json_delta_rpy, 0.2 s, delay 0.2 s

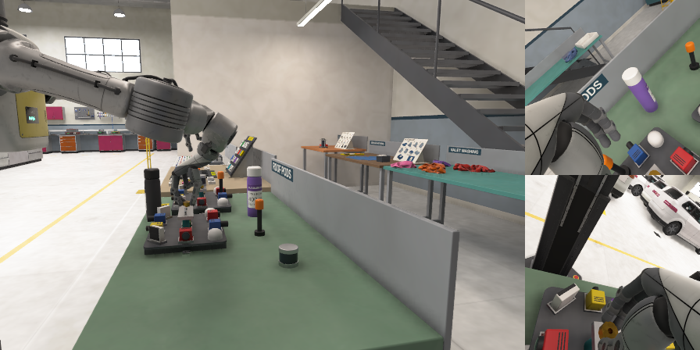R 501 -30 131, 0 0 -100, -82 58 0, 17, tips 16 35 134, 26 68 135, 7 68 135, -11 46 60. L 586 392 258, 0 0 -100, -94 35 1, 45, tips 14 -20 134, 26 -81 136, 7 -82 136, -11 -43 71. Base. Camera 422 -1015 349, 30 94 -15, 95 -30 -1

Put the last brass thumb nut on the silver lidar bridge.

{"right": {"position": {"x": -0.3, "y": 1.3, "z": -0.9}, "grip": 0.02, "thumb": {"thumb_x": -0.1, "thumb_y": -0.5, "thumb_z": -0.9}}, "left": {"position": {"x": 0.0, "y": -0.4, "z": 0.1}}}
